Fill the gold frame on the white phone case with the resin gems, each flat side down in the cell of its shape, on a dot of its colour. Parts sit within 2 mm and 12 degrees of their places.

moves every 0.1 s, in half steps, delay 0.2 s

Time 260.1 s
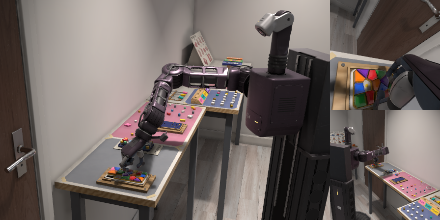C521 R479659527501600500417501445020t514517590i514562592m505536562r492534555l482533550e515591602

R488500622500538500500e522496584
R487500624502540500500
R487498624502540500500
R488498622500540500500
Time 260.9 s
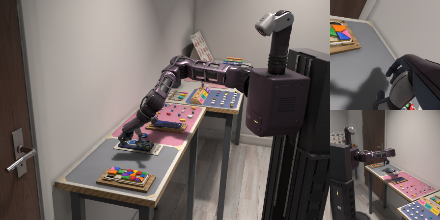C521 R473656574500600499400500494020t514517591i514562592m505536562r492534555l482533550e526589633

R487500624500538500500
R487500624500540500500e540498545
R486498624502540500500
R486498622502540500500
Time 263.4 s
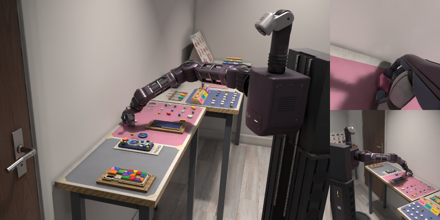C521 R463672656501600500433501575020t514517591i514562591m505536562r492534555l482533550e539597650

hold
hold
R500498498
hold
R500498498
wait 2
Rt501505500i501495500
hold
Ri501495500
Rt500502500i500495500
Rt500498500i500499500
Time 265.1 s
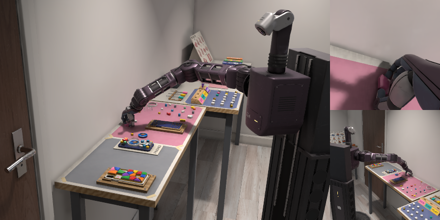C521 R463672656501600500433501575014t514519590i514556591m505536561r492534555l482533549e539597650

hold
R503478496l500501499
R502458492502498502500
R501438474502488502500
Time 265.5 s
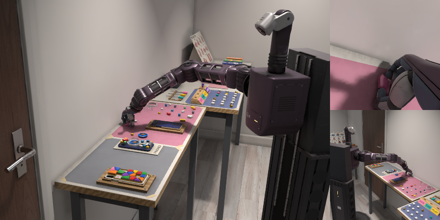C521 R463671656501600500433501575013t514520590i514556591m505536560r492534553l482533549e539597650

R504432450500478500500
R504446419498466500500
R505466393500454500500
R504484378500448500500
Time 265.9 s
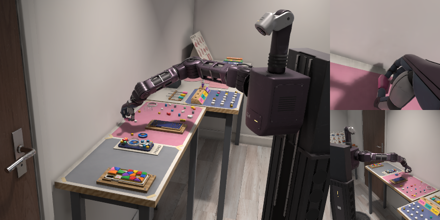C521 R463659649500600500426500567013t514521590i514556591m505536560r492534553l482534548e543592653

R503494372500444500500
R503500372500444500500
R505500371498444500500
R505500373498446500500
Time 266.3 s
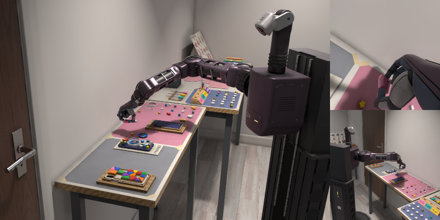C521 R464656627500600500408499539013t514521590i514556591m505536560r492534553l482534548e541592652

R505500373500446500500
R505500373500444500500
R505498374498444500500
R505498374498446500500
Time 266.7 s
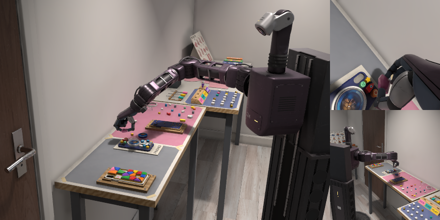C521 R464656597500600501400500495013t514521590i514556591m505536560r492534553l482534548e533593643

R505498374500446500500
R505498373500446500500
R503498372498444500500
R505498374498444500500
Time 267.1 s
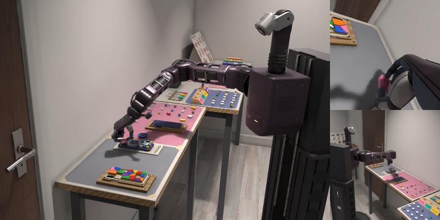C521 R465656574500600500408500461013t514521590i514556591m505536560r492534553l482534548e526593634

R505498374500446502500
R505498374500446502500e468480396
R504500378500446502500e475490391
R502508398500456502500
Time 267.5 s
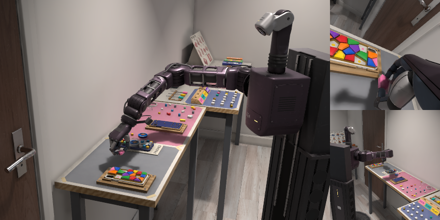C521 R466656544501600500434500425013t514521590i514556591m505536560r492534553l482534548e517594611

R505524422500464500500
R503526454500478500500
R505524476500490502500
R504514493
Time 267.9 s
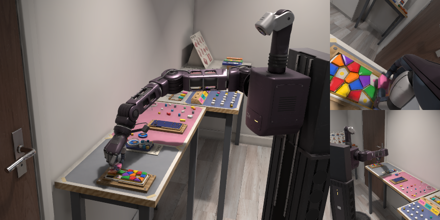C521 R466659524501600500460500409013t514521590i514556591m505536560r492534553l482534548e515600595

hold
hold
hold
R502502500500498500500
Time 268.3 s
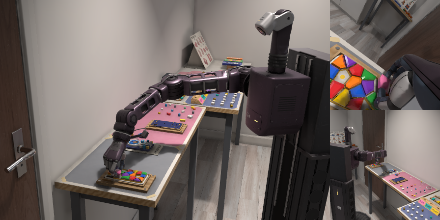C521 R466662523500600500462500408013t514521590i514556591m505536560r492534553l482534548e515601594

R502506500
R504506501500498500500
R502504498
hold
R502500498
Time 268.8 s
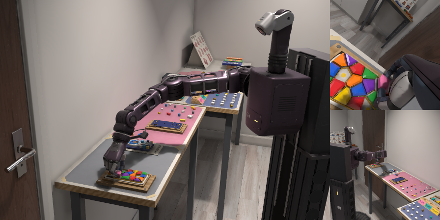C521 R466663523500600500463500407013t514521590i514556591m505536560r492534553l482534548e516602594

hold
hold
R502498500
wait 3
Ri500499500
Ri500499500
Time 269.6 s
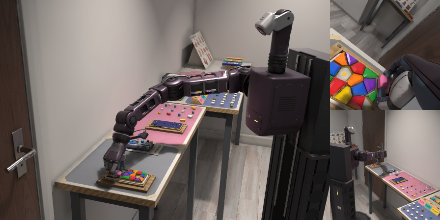C521 R466664523500600500463500407013t514521590i514556591m505536560r492534553l482534548e516602594

Rt500498500i500502500
Rt500496500i500503499
Ri500503500
Rt500499500i500503500
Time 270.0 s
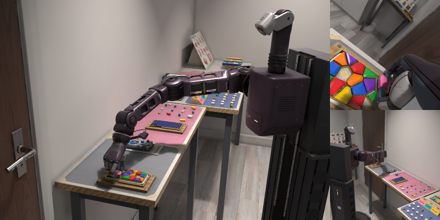C521 R466664523500600500463500407016t514519590i514558591m505536560r492534553l482534548e516602594

Rm500500501r500500501l500500501
Rm500500502
hold
Rr500500501l500500501
hold
R502496498t500501500r500499501l501499501
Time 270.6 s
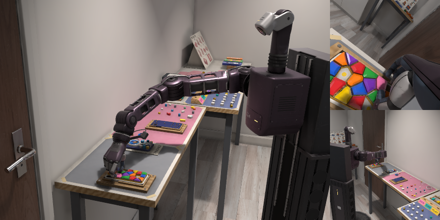C521 R466664523500600500463500407018t514518590i514561591m505536562r492534555l482534549e516602594

R504482501
R503468507
R505464525
R509470547
R515482578e508476581
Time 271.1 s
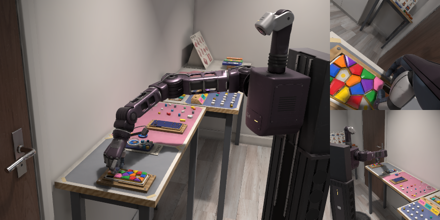C521 R467659526500600500463500407017t514518590i514561591m505536562r492534555l483533550e515599597

R516492603500502500500
R518498616
R519500620500502498500
R519500620
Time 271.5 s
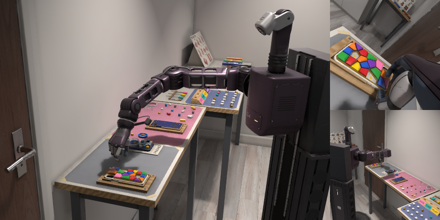C521 R469656546499600500462499408017t514518590i514561591m505536562r492534555l483533550e518596617

R518498622e543498590
R519498620500502500500e550498585
R519498620e552500578
R518500622
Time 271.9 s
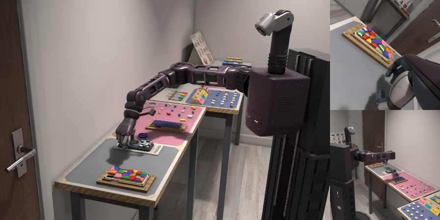C521 R473656571500600500461499408017t514518590i514561591m505536562r492534555l483533550e528596636

R519500620500502498500
R519500620
R519498620502502500500
R518498622502502500500
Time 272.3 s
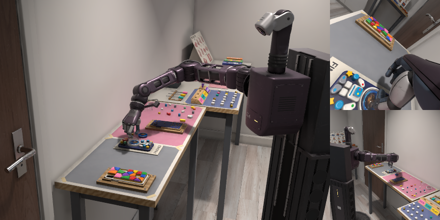C521 R476656597500600499460499409017t514518590i514561591m505536562r492534555l483533550e540597650

R519498620
R519500620500502500500
R517500620
R515498611
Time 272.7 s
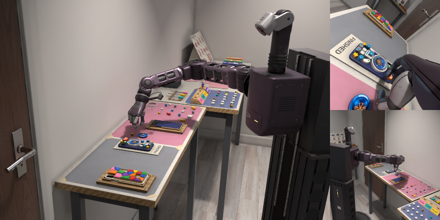C521 R480656623500600499458499409017t514518590i514561591m505536562r492534555l483533550e550597658

R515498599502502498500
R512500572
R507500544
R502500519500500500500
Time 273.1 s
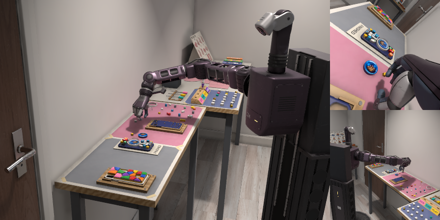C521 R483656644500600500457500410017t514518590i514561591m505536562r492534555l483533550e554597661

hold
hold
hold
B500499499
B499497492
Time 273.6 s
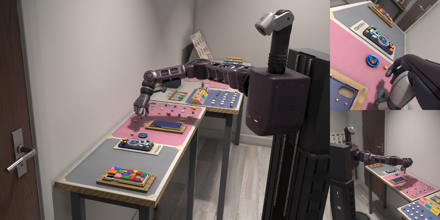C521 R483657646500600499457500410017t514518590i514561591m505536562r492534555l483533550e554598661

B498493480
B497488465
B496483451
B495479440
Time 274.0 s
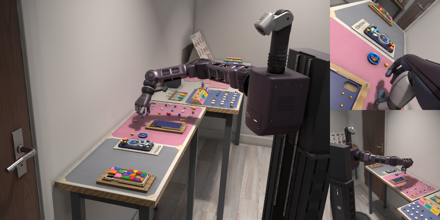C521 R487656654500600500454500411017t514518590i514561591m505536562r492534555l483533550e560598667

B495476434
B494474429
B493475428
R503496496 B493476430
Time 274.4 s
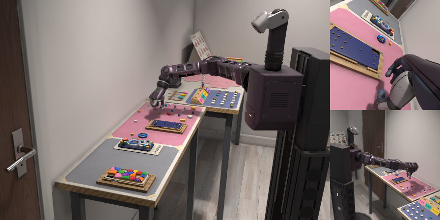C521 R507657687500600499438500421017t514518590i514561591m505536562r492534555l483533550e583598687

B494478437
B495480445
B497484456
B498489468
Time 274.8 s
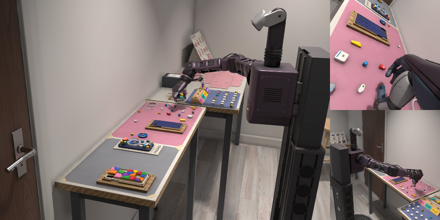C521 R537656717500600499423500436017t514518590i514561591m505536562r492534555l483533550e610598702

B499495483
hold
hold
hold
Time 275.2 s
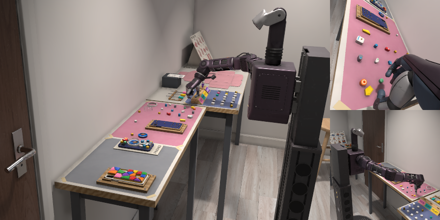C521 R550656728500600499418499442017t514518590i514561591m505536562r492534555l483533550e619597705

hold
hold
hold
hold
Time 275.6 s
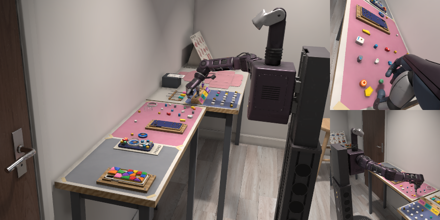C521 R549656727500600499418500442017t514518590i514561591m505536562r492534555l483533550e619598705

R500516498
R502534498
R502544498
R502544498
